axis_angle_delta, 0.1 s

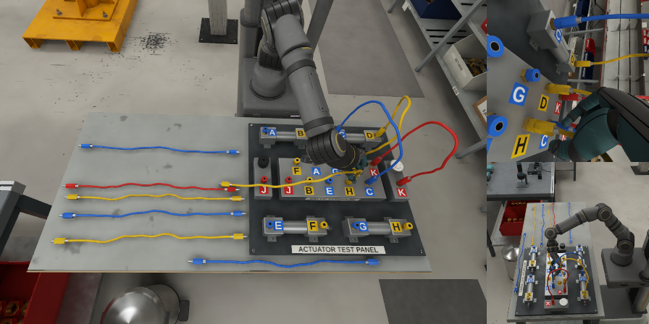R 509 208 922, 42 45 -79, -73 69 0, 13, tips 13 22 104, 13 57 105, 5 37 62. Base. Camera 754 -136 1482, -44 5 -89, 0 100 5

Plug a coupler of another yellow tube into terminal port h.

position: -0.9 -1.1 1.9; rotation: -0.08 0.02 -1.00 0.5; gripper: 1.2; thumb: 0.0 0.0 0.0; index: 0.0 0.0 0.0; middle: -0.1 0.0 0.1
base: 0.0 0.0 0.0
